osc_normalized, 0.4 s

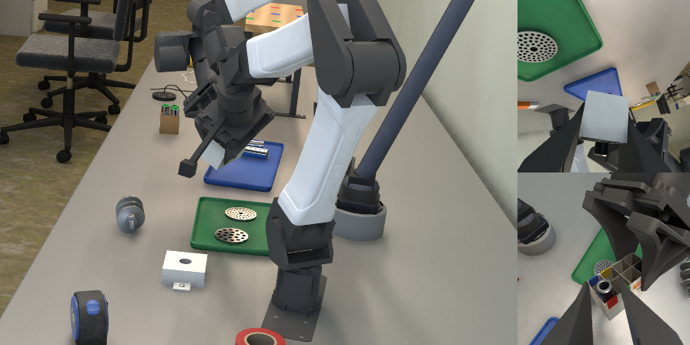R 227 -31 152, -41 63 -66, 70 68 21, 34. L 249 22 108, 11 -75 -65, 86 -26 44, 41. Camera -19 1354 565, 13 -93 -34, -98 -18 11

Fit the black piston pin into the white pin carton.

[-0.006, -0.029, 0.023, -0.005, 0.016, 0.008, 0.09, 0.000, 0.000, 0.000, 0.000, 0.000, 0.000, -0.02]
